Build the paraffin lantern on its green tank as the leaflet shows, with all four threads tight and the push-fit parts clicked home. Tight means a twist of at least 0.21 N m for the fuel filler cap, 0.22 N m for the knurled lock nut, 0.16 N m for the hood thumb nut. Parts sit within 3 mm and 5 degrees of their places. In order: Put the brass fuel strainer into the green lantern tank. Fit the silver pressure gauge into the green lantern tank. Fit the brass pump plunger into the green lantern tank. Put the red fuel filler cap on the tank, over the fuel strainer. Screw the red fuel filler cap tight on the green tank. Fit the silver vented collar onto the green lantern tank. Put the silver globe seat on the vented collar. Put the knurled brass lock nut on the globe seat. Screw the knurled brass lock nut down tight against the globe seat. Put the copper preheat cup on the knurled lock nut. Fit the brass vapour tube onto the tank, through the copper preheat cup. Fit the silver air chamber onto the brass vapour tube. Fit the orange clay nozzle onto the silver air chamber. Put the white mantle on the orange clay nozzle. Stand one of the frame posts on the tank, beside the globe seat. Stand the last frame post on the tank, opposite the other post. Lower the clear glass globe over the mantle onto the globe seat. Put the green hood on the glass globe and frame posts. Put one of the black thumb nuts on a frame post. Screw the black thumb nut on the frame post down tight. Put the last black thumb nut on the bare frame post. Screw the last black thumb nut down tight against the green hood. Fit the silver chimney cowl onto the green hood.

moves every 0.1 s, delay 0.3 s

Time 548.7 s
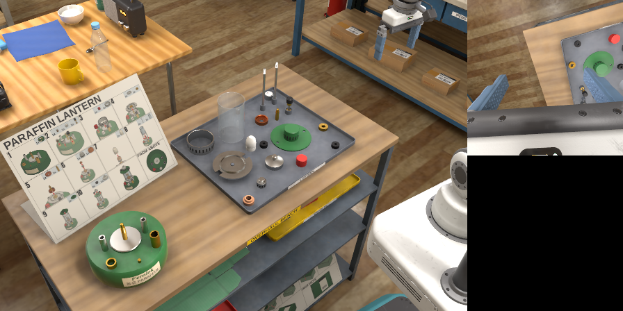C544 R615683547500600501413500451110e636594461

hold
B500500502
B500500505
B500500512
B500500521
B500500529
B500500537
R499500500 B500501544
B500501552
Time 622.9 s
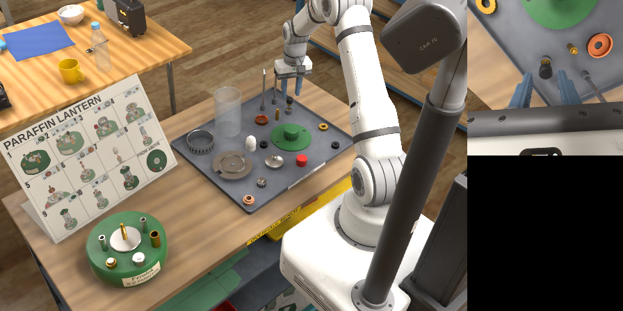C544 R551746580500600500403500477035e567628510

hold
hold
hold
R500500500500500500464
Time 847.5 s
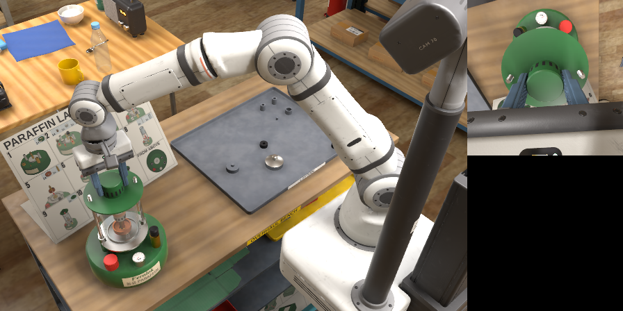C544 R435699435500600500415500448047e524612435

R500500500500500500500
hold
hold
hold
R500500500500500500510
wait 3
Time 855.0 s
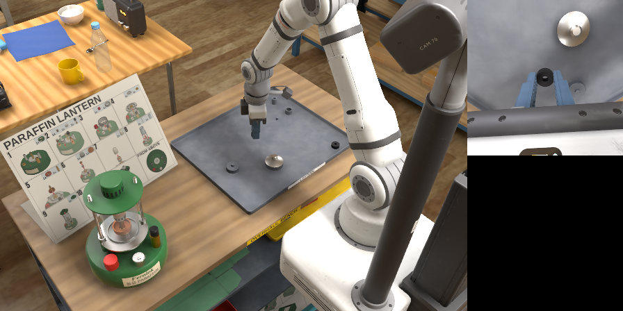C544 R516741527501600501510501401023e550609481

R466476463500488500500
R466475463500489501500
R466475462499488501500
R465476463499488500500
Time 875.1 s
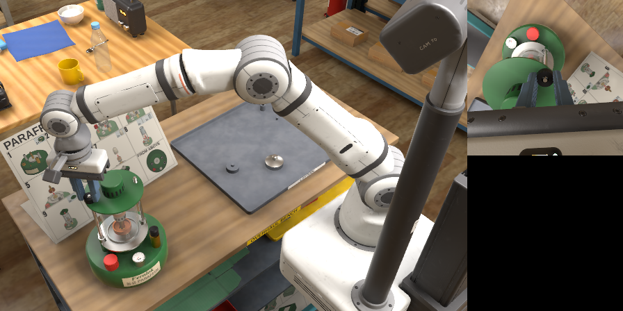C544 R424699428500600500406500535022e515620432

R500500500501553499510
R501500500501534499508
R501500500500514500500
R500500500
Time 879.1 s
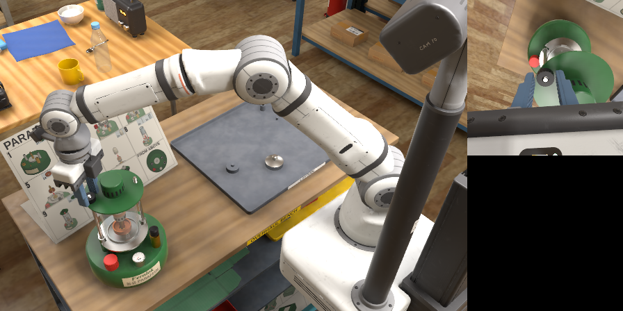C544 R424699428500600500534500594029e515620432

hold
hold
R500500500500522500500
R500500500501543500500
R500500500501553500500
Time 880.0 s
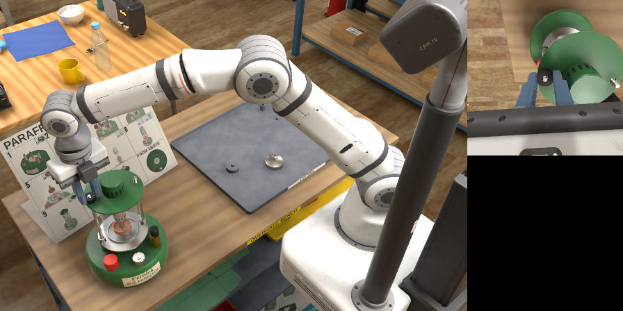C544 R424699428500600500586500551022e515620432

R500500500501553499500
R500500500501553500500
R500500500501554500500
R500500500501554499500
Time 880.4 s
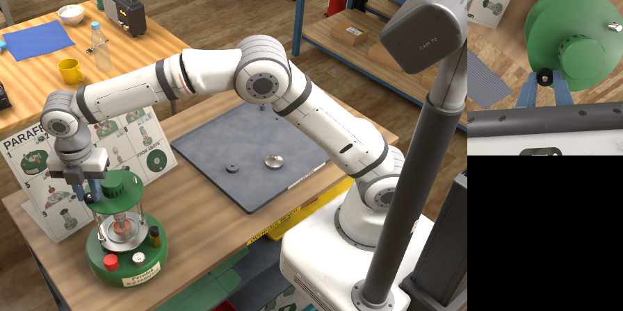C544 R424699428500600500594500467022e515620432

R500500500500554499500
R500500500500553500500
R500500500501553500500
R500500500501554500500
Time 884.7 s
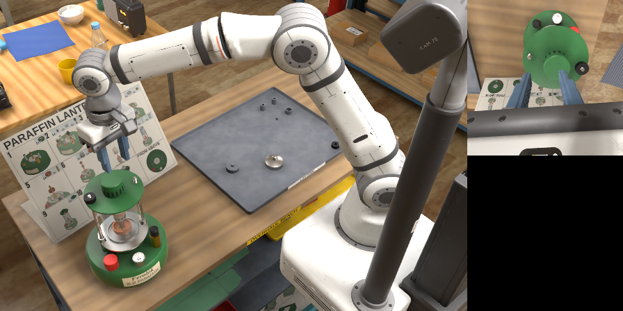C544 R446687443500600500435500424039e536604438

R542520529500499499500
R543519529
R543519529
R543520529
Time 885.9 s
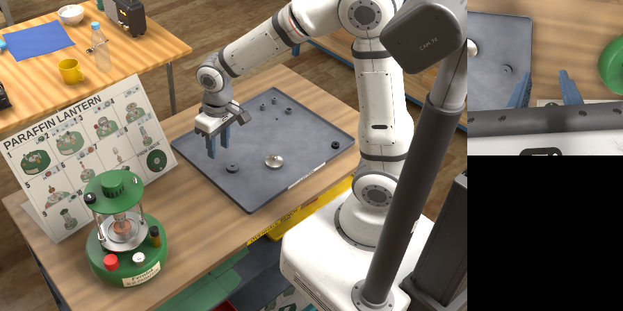C544 R498711478500600499436499423039e564594446

R542520529
R542520529
R542520530500499499500
R542520530
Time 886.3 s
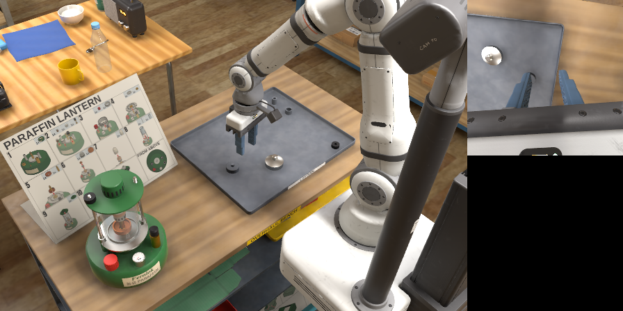C544 R518721492499600500437499423039e567594450

R542520530501499500500
R542520529
R542519529
R542520530
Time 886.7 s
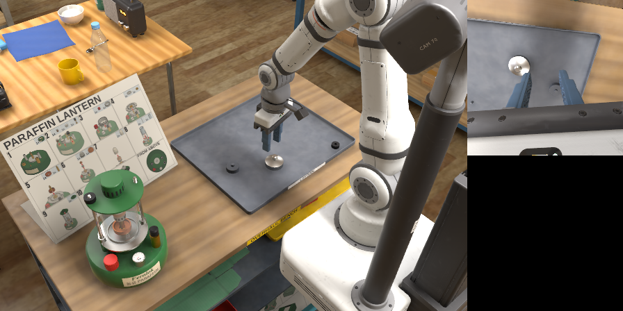C544 R533728502500600499438499422039e568596459

R542520530500499499500
R542520530
R542520531
R542521531
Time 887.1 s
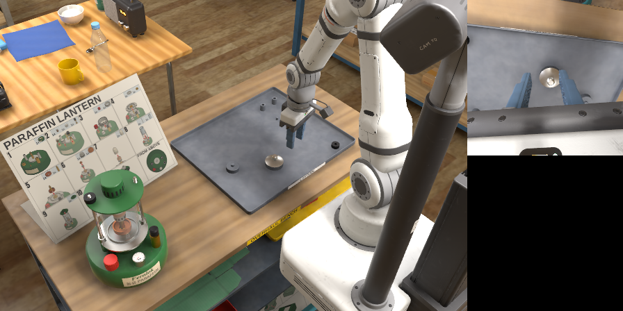C544 R551737514499600500438499422039e571599471

R542520531
R541520529501499500500
R536519526
R528517521
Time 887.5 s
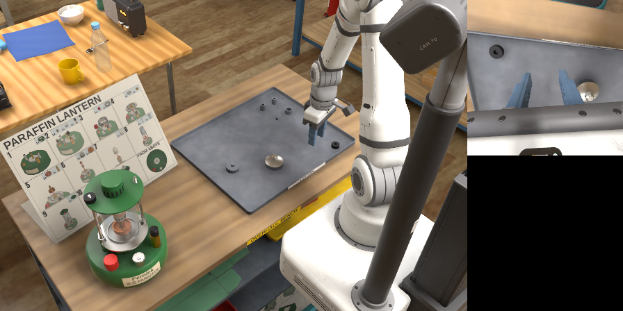C544 R571746528500600499439499421039e578605485

R516515513
R507514506500500499500
R502509502
hold
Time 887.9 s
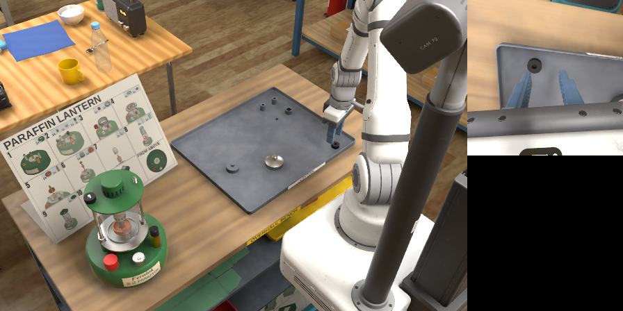C544 R583753536499600500439499421039e584611495

hold
hold
R500504502
R501508503
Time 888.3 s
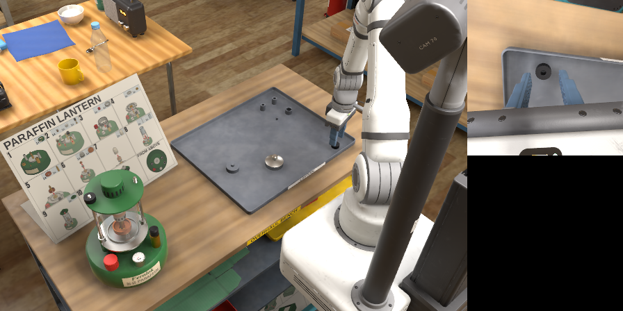C544 R584756537500600500439500420039e584613497

R501510502
R501510501
R500509500
R500507500
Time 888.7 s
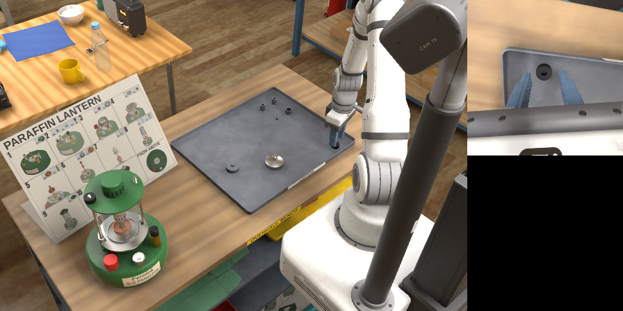C544 R584758537500600500439500420039e584615499

R500504500
hold
hold
R500499500500500500461
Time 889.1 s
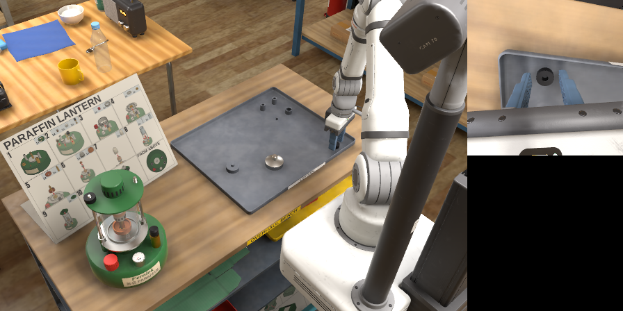C544 R584762537500600500439500420039e584617502

hold
hold
R500500500
hold
hold
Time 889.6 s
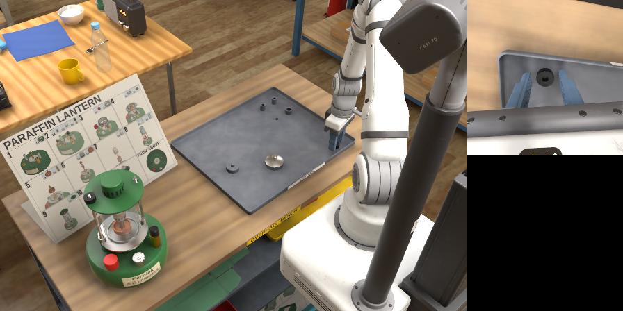C544 R584762537500600500439500420033e584617502

hold
hold
R499490499
R497479498
R491473493500498500500
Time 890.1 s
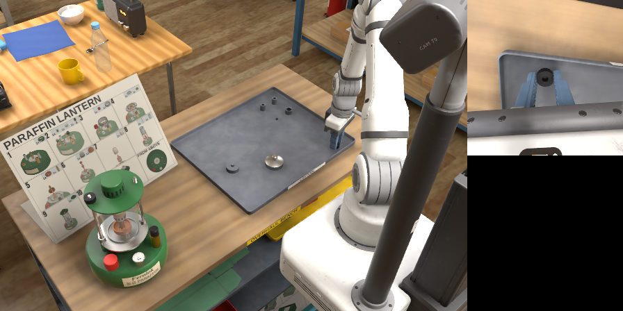C544 R584762537500600500439500420024e584617502

R484474488500495500500
R474478482500490500500
R466480476500485500500
R461481472500483500500
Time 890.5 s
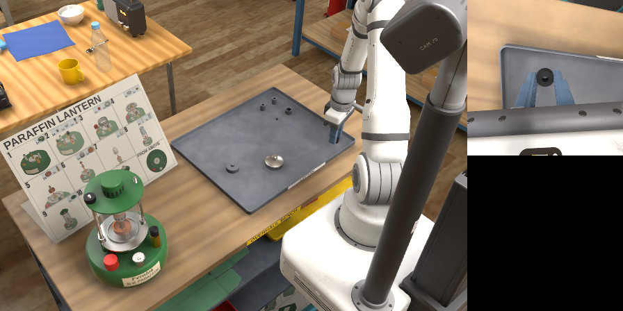C544 R581752535500600500442500419024e582610493

R459480470500482501500
R457480469499483501500
R457480469499483500500
R456480469499483500500
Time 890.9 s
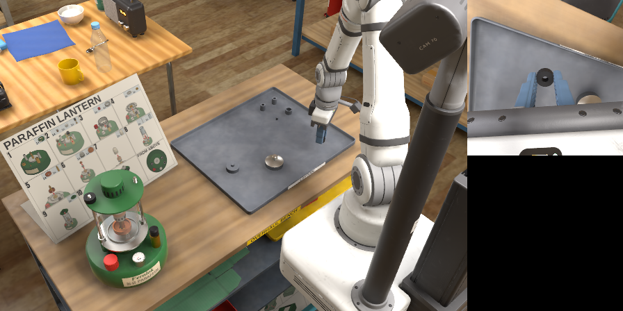C544 R565744524500600501462501407024e574603480

R457480469500483501500
R457480469500483501500
R457480469499483501500
R456480470499483501500
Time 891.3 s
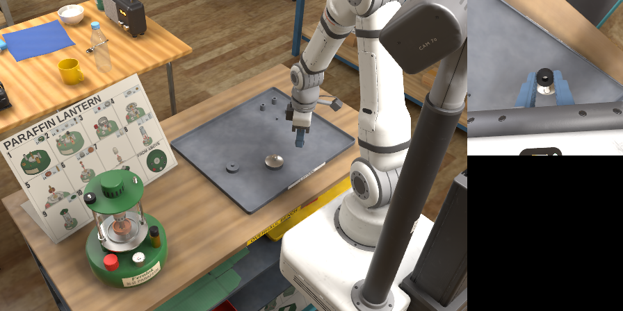C544 R544734509501600501489501401024e569598466

R456480470499483501500
R456480470499483500500
R456480470499482500500
R456480470499482501500
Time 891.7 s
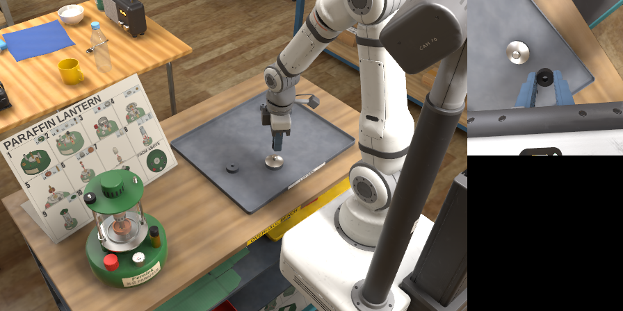C544 R526726496500600501514501401024e567595455

R456479470499483501500
R455479469499483501500
R455480469499483500500
R455481470499483500500
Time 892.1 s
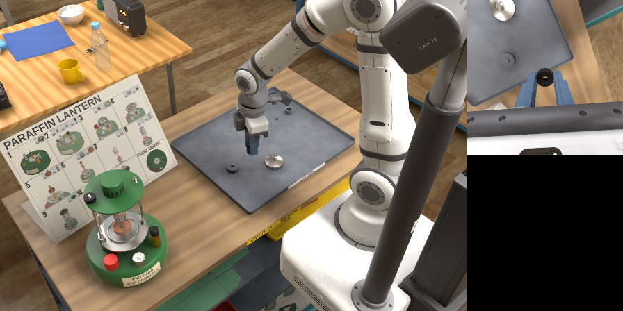C544 R508717484500600500538500407024e565594448

R455480470500483501500
R455480470500483501500
R456480469499483500500
R455480470499483500500
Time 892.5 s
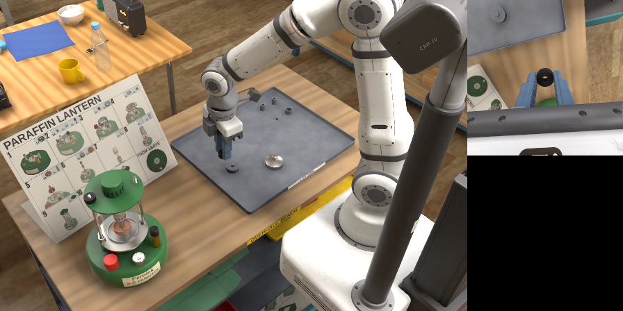C544 R489709471500600501560501420024e560595445

R455480470499483501500
R456480470499483501500
R456480469499483500500
R456480469500483500500
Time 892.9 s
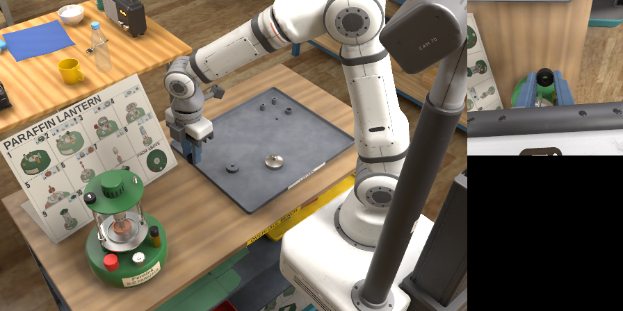C544 R473701460500600500576500434024e552597442

R458481470500483501500
R465484475500486501500
R474490482499489500500
R484501490499494500500
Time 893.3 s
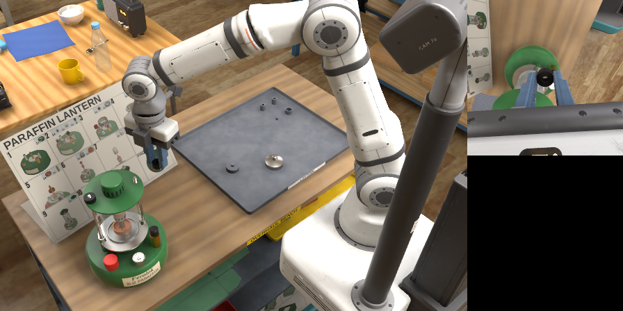C544 R453692446500600500591500458024e542601439

R493509495
R498508499
R500503500
hold
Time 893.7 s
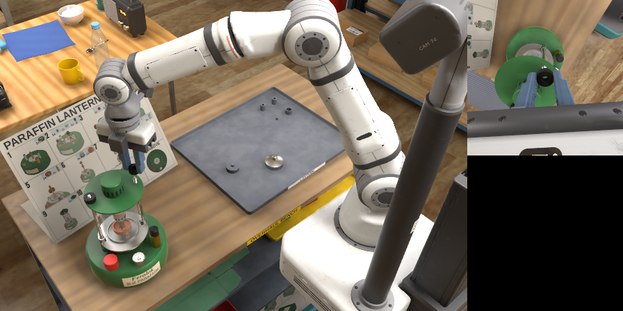C544 R447693442500600500593500464024e535604437

hold
R500501500
R500502500
R500504500
R500505500
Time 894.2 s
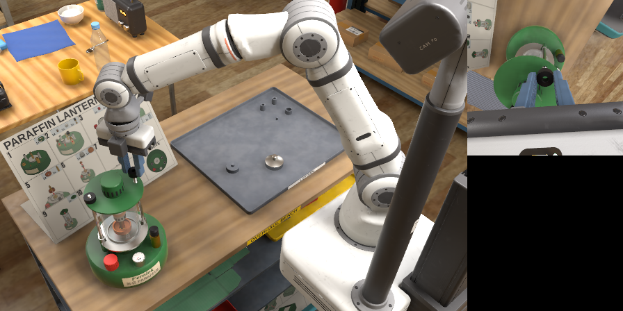C544 R447694442500600500593500464024e535605437

R500505500
R500504501
R500504500
R500505500
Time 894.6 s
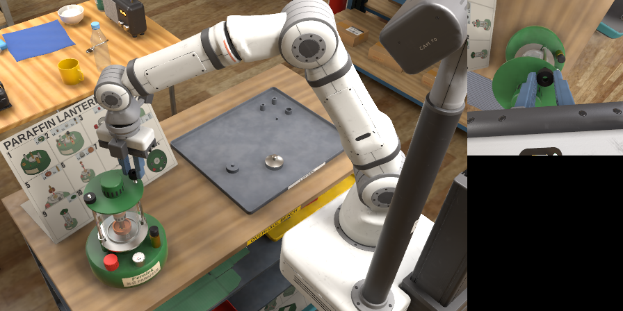C544 R447695442500600500593500464024e534605438

R500506500
R500506500
R501504500
R500504500
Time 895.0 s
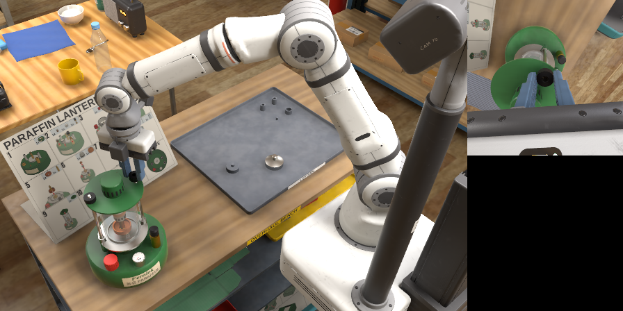C544 R447697442500600500593500464024e534605438

R500504501
hold
hold
R500504501501521500500
R500505500501542500500
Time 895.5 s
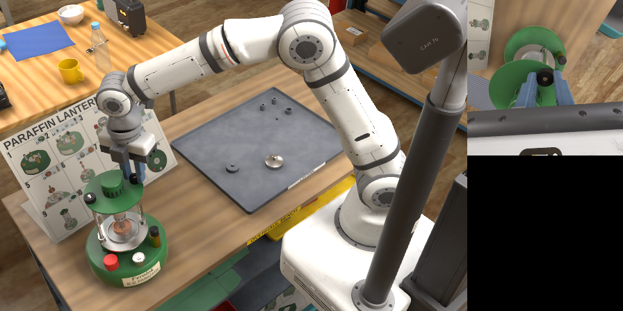C544 R447698442500600500593500464024e533606438

R500505500501551500500
R500505500501552500500
R500505501500553500500
R500505501500553499500
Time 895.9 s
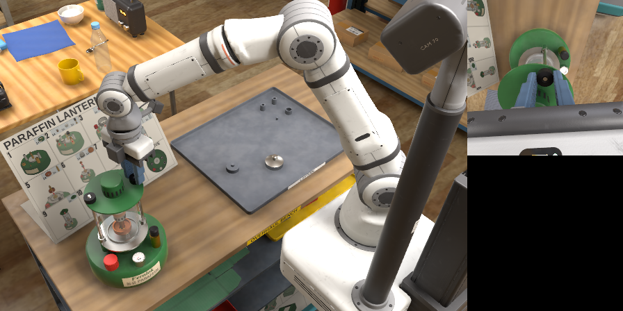C544 R447698442500600500567500426024e533605437

R500505501500553499500
R500505500501553499500
R500505501501553500500
R500505501500553500500
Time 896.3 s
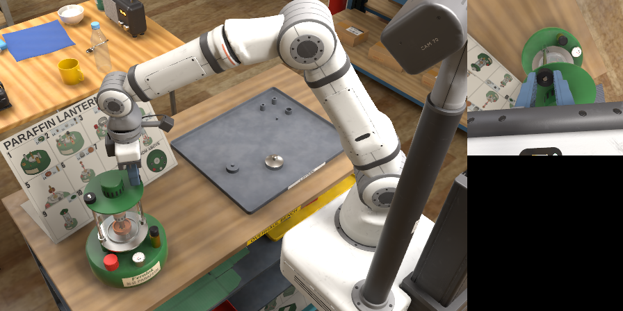C544 R447698442500600500498500400024e533605438

R500505501500553499500
R500505501500553499500
R500505501500553499500
R500505501500553500500
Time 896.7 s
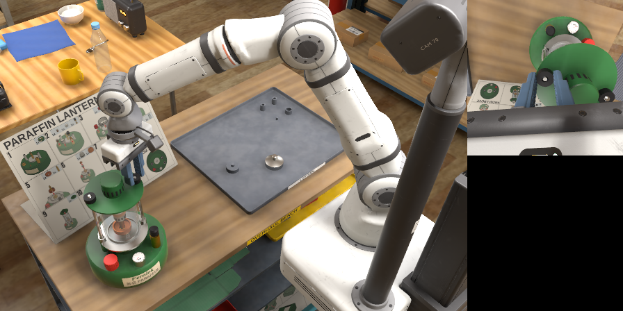C544 R447698441500600500424500436024e533605437

R500505501501553499500
R500505501501552499500
R500505501500552499500
R501505501500553500500
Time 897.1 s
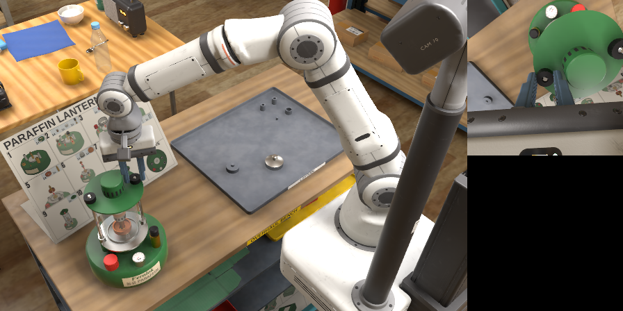C544 R447699441500600500400500506024e533605437

R501505501501553500500
R500505501501553499500
R500505501500553499500
R501505501500550499510
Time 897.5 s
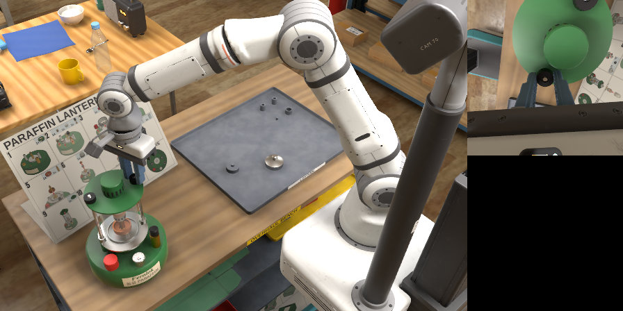C544 R447699441499600500424499565023e534605437

R501505501500532499506
hold
R499502500500502500500
R500499499500497500500
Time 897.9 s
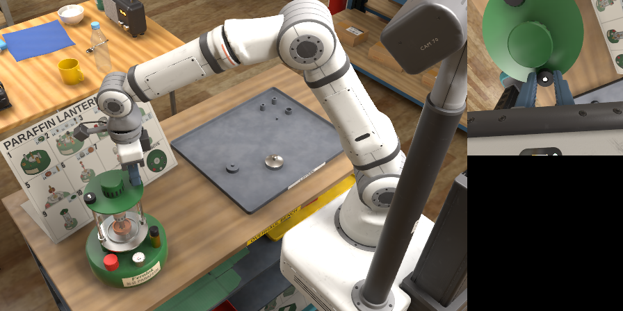C544 R447699442500600500479500598029e533606438

R500498499500477500500
R500499500500456500500
R500499500500445501500
R500499500500443501500
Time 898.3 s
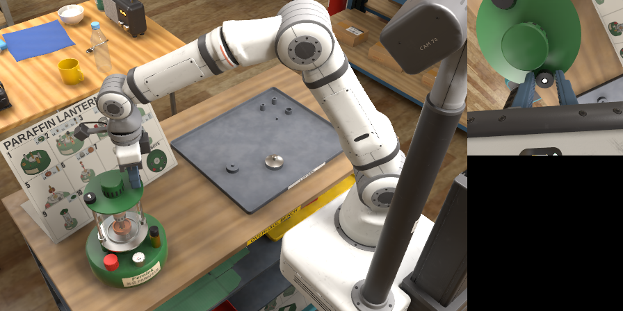C544 R447700442500600500468500595029e533606438

R500498500499443500500
R500499500499443500500
R500499500500443500500
R501499500500443500500
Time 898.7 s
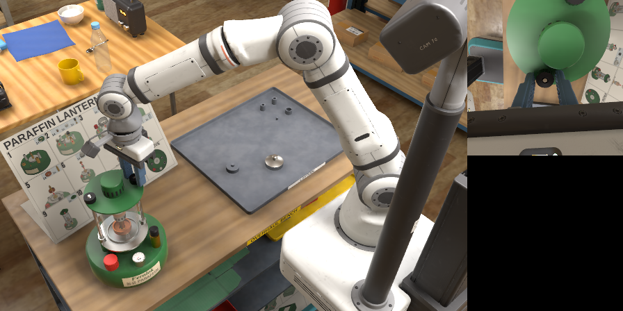C544 R447699442500600500410500543029e533606437

R500499500500443500500
R500499501500443500500
R500499500500443500500
R500500500499443500500
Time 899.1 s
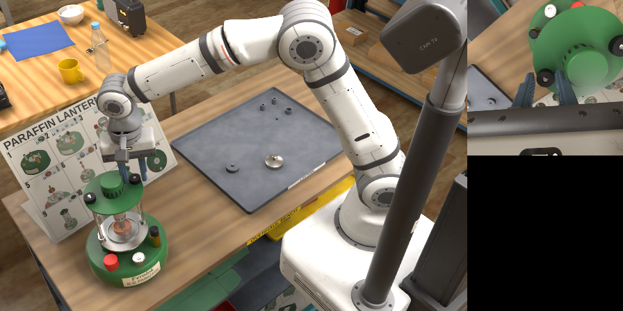C544 R447699442500600500407500462029e533605437

R500500500499443500500
R500500500500443500500
R501500500500442500500
R500500500500442500500
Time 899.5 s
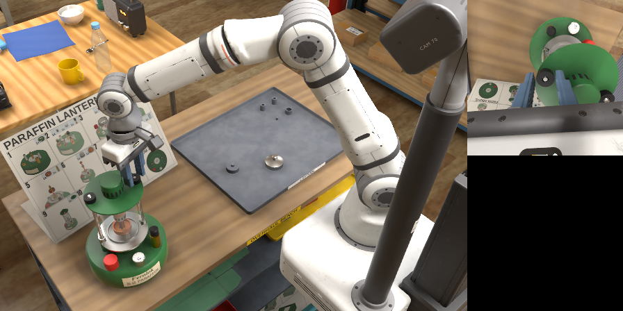C544 R447699442500600500465500406029e533605438

R500500500500443500500
R500500500500443500500
R500500499500443500500
R500500500500443500500
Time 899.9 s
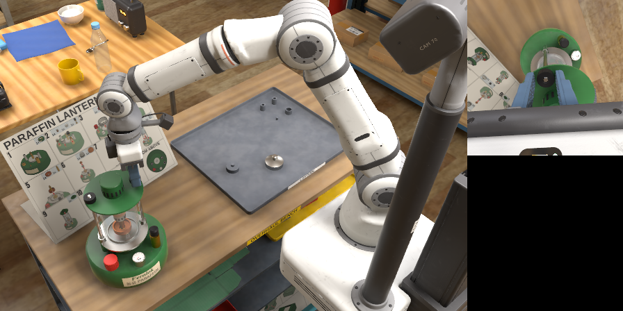C544 R447699442500600500546500411029e533606438

R500500500500443500500
R501499500499443500500
R500499500499443500500
R500500500500443500500
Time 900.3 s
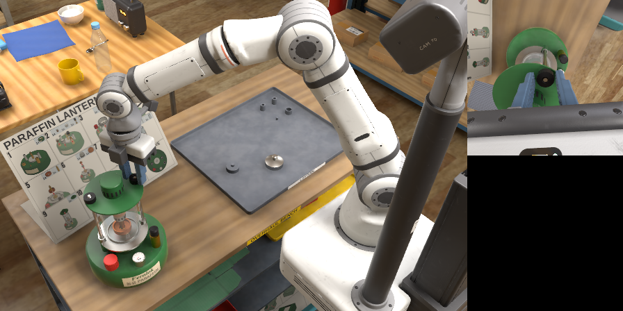C544 R447699442500600500596500473029e533606437

R500500500500443500500
R500500500500443500500
R500500501499443500500
R500500500499446500500
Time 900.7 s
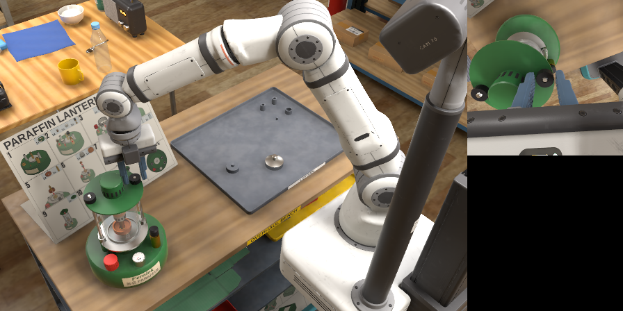C544 R447699442500600500579500561029e533606437

R500500500500465500500
hold
hold
R500500500499500500470
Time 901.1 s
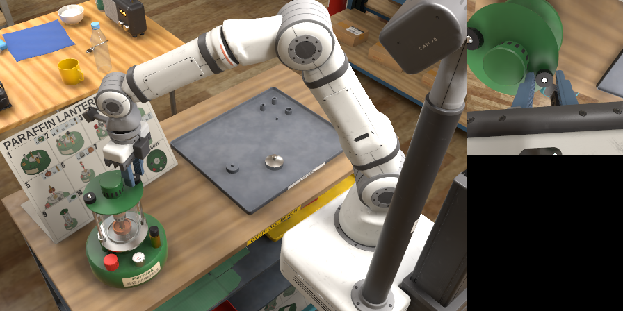C544 R447699442500600500530500595029e533606437

hold
hold
hold
hold
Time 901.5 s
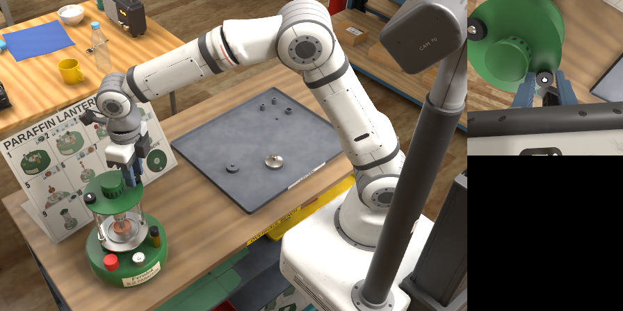C544 R447699442500600500528500596023e533606438

hold
R501499500501523500500
R501500500501546500500
R501500500501557500500
R500500500501557500500
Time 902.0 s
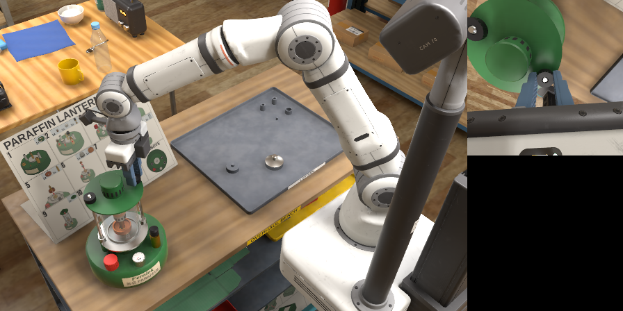C544 R447699442500600500539500592022e533606437

R500500500501557500500
R500500500501557500500
R500500500501558500500
R500500500501558499500
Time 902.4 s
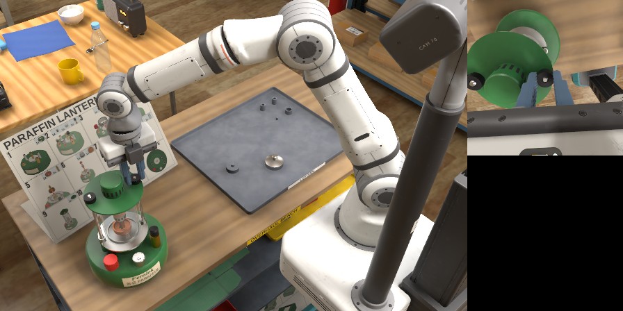C544 R447699442500600500597500524022e533606437

R500500500500557499500
R500500500500557500500
R500500500500557500500
R500500500500557499500
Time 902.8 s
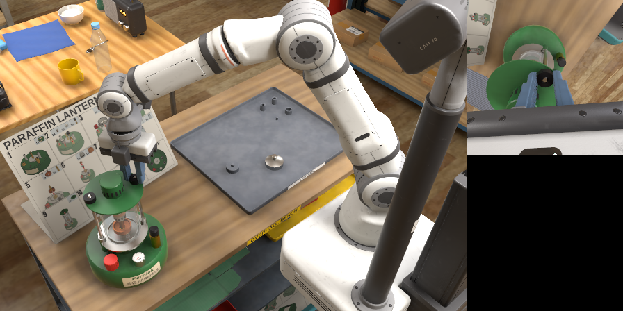C544 R447699442500600500583500444022e533606437

R500500500500558499500
R500500500501558500500
R500500500501557500500
R500500500500557500500
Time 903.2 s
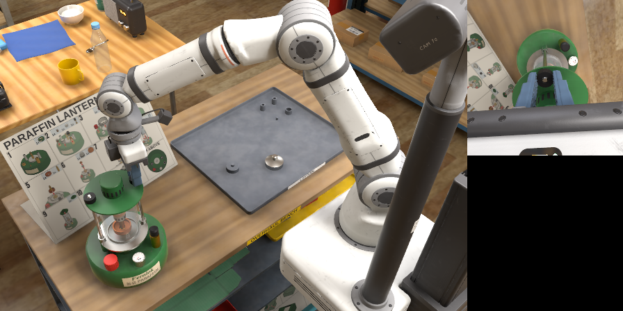C544 R447699442500600500525500403022e533606438

R500500501500557500500
R500500501501557499500
R500500501501558499500
R500500501501558500500
